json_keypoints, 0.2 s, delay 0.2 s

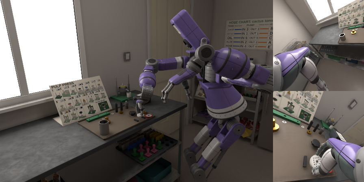R 479 -20 53, 1 -2 -100, 28 -96 2, 43, tips 15 14 124, 24 71 125, 6 73 125, -10 41 60. L 329 452 322, 0 0 -100, -100 -9 0, 96, tips 15 12 123, 21 -106 124, 4 -106 125, -13 -107 122. Base. Camera 518 1264 611, -1 -96 -29, -100 2 -3
{"right": {"points": [478.5, -18.3, 173.1, 470.8, 10.0, 52.6, 488.2, -50.4, 53.7], "thumb": [15.1, 13.8, 124.4], "index": [24.1, 70.7, 125.1], "middle": [6.2, 72.7, 124.9], "ring": [-9.9, 41.4, 59.6]}, "left": {"points": [328.9, 452.6, 441.7, 271.0, 447.5, 321.7, 386.6, 457.4, 321.6], "thumb": [15.1, 12.0, 123.1], "index": [21.1, -105.7, 124.2], "middle": [4.0, -106.2, 125.3], "ring": [-12.5, -106.9, 121.5]}, "base": [0.0, 0.0, 0.000]}

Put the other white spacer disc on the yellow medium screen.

{"right": {"points": [478.6, -18.3, 205.9, 472.7, 2.6, 85.5, 486.0, -43.5, 86.4], "thumb": [15.7, 20.2, 124.1], "index": [23.7, 67.7, 124.5], "middle": [6.2, 70.4, 124.3], "ring": [-9.9, 41.4, 59.5]}, "left": {"points": [329.0, 452.6, 441.5, 271.1, 447.4, 321.5, 386.7, 457.4, 321.4]}, "base": [0.1, 0.1, 0.000]}
